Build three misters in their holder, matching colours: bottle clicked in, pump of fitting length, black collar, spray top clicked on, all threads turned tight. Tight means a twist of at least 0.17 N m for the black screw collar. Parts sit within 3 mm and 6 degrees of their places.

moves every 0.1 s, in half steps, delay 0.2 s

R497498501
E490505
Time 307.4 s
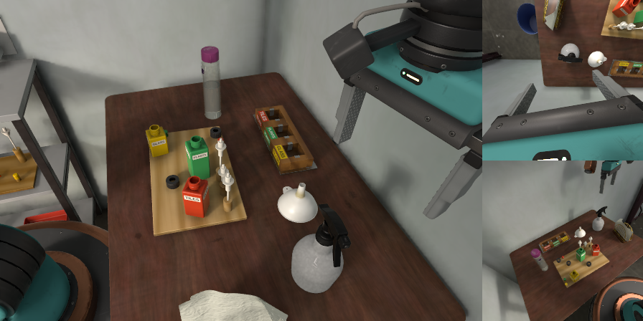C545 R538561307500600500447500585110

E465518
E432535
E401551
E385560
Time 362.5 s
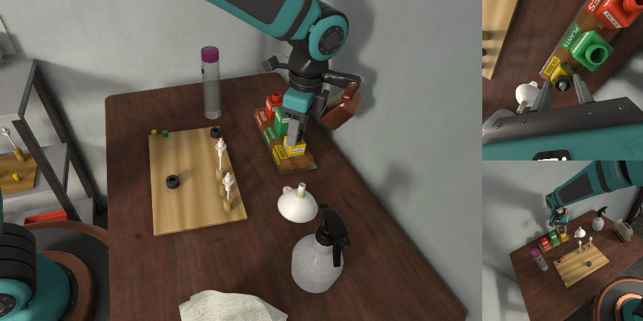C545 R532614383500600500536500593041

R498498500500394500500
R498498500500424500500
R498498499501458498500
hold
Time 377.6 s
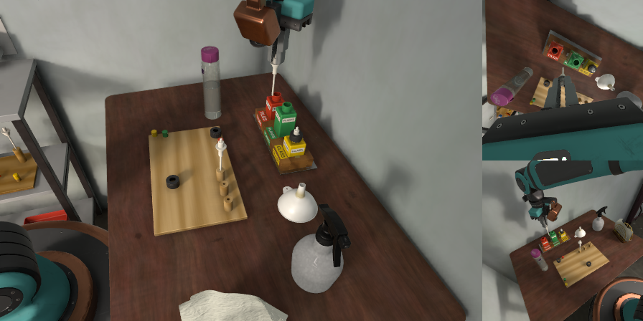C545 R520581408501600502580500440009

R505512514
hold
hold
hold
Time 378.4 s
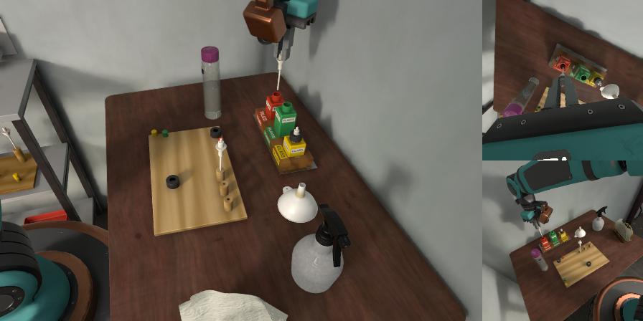C545 R523585417501600502580501440009

R499578498
R499576498
R499560498
R499548498
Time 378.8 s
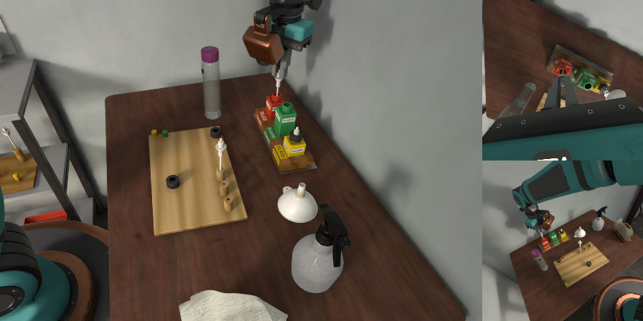C545 R523597417501600502580501440009

R499532498
R499522498
R499510498
hold
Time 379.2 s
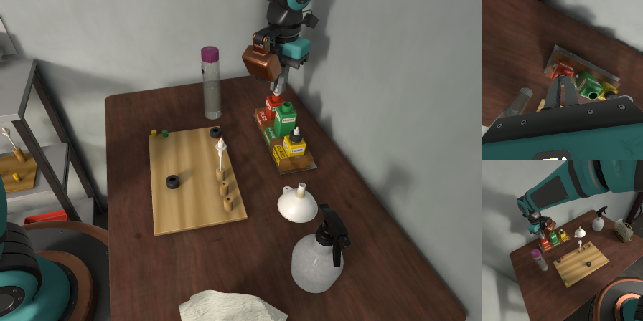C545 R523606417501600502580501440009

hold
hold
R499498498500500500540
hold
hold
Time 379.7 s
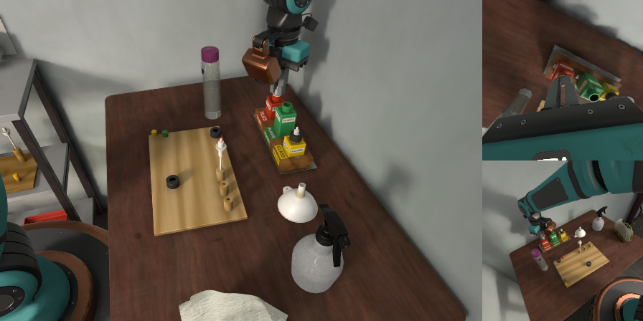C545 R523607417501600502580501440009

hold
hold
hold
R498490501
R498476501
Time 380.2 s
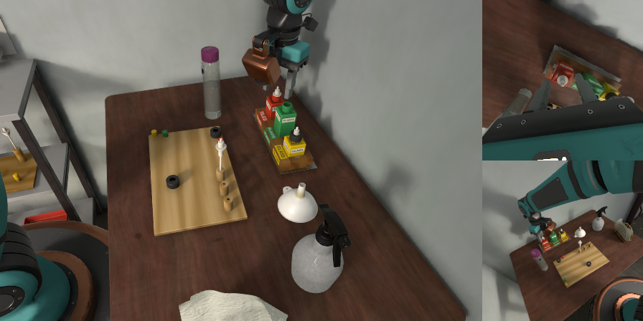C545 R523607416501600502580501440049

R494462495500496500500
R488452487500492500500
R470458470500480500500
R447470447500468500500
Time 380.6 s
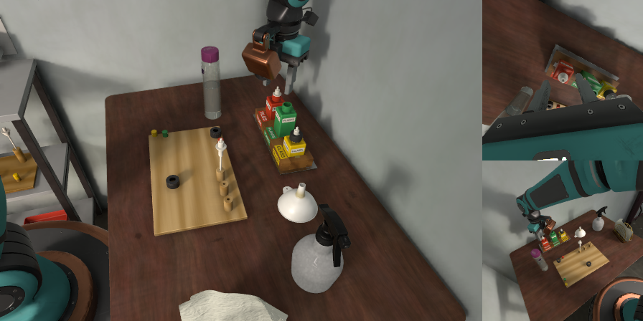C545 R523603416501600502581501441049

R428486428500452500500
R416500418499440498500
R413512416497430499500
R414520417497424499500
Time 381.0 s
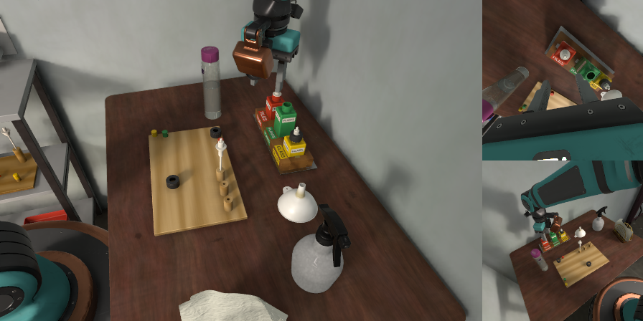C545 R514599407501600503591501459049

R418522419498420499500
R420522421498418498500
R420522422498418500500
R419522422498418500500
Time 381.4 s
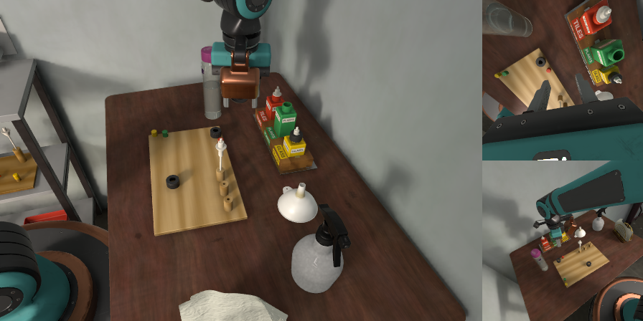C545 R501602395501600502600499497049

R420524420498418500500
R418524420498420499500
R417528420498424499500
R416532420497428501500
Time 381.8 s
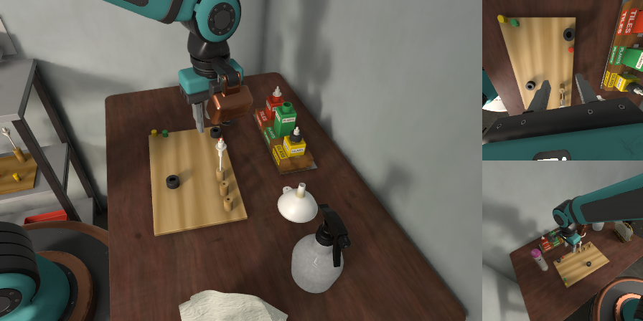C545 R486607380500600501586499550049

R421536423497438500500
R431540433499450501500
R449540451500466500500
R467534469500478500500
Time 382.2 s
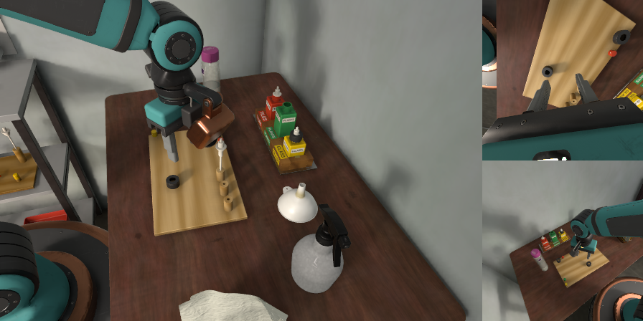C545 R472613366500600500559500581049

R483524484
R493512492
hold
hold
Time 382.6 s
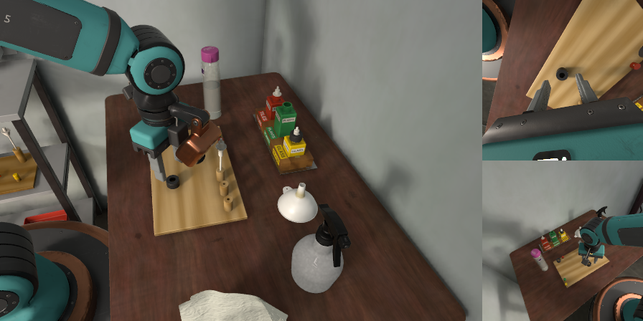C545 R467618361500600500548500588049

hold
R500512500
R500526500
R500540500
R500542500
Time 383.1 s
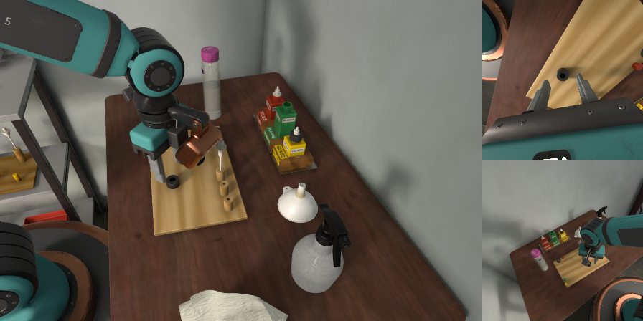C545 R467619361500600500548500588049

R497536499
R497526499
hold
R500504500
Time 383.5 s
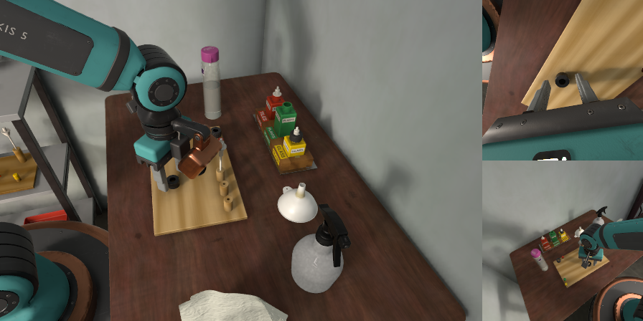C545 R467626361500600500548500588049

hold
hold
hold
R499498498500500500460
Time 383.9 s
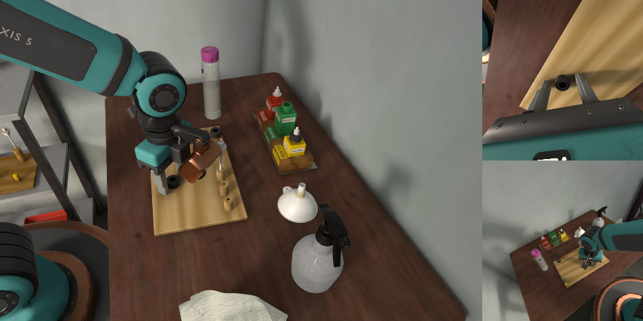C545 R467628361500600500548500588049

R499498498500500500460
R499498498500500500460
R497498499500500500472
R498496501
R500484500
